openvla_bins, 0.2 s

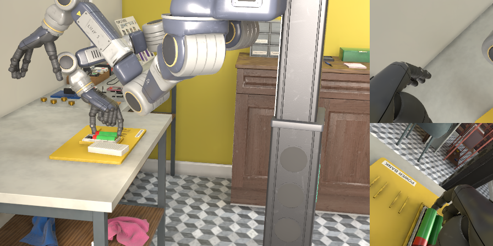R -242 24 1508, -2 96 28, 99 6 -15, 43, tips 15 8 124, 14 86 125, 7 45 63, -11 43 56, -22 42 51. L -390 -129 1312, -2 96 28, 96 10 -27, 96, tips 15 12 123, 21 -106 124, 4 -106 125, -13 -107 122, -28 -104 102. Base. Camera 489, 2 -96 -28

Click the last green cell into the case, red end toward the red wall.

128 134 129 128 128 128 75 128 128 128 128 128 128 128 128 128 128 128 128 128 128 128 128 128 128 128 128 128 255 128 128 128 128 128 128 128 128 128 128 128 128 128 128 128 128 128 128
